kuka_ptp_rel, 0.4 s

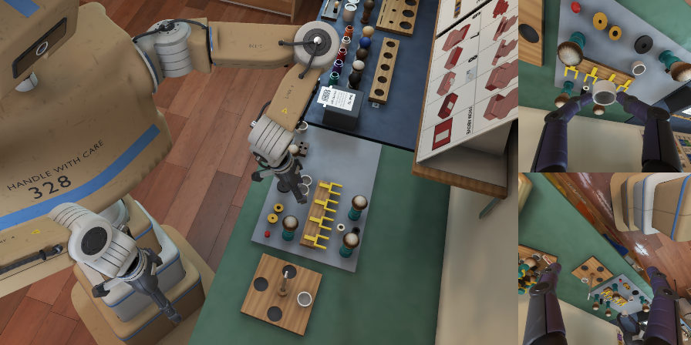R joints 115 1 -109 107 -54 11 33, 325 1 273, 6 21 -98, -97 25 0, 126, tips 0 -74 146, 0 74 147. L joints 99 51 -126 129 -82 -31 138, 311 428 166, 21 35 -91, -84 53 1, 32, tips 0 25 145, 0 -24 146. Torso joints 614. Base. Camera 661 -63 1151, -39 38 -84, 66 75 2

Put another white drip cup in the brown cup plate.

R: PTP_REL {A1 0.17, A2 -0.20, A3 0.19, A4 0.05, A5 -0.12, A6 0.08, A7 0.28}
L: PTP_REL {A1 7.25, A2 -20.94, A3 -4.30, A4 -7.47, A5 6.56, A6 11.93, A7 -0.45}
L: GRIP(17.5)
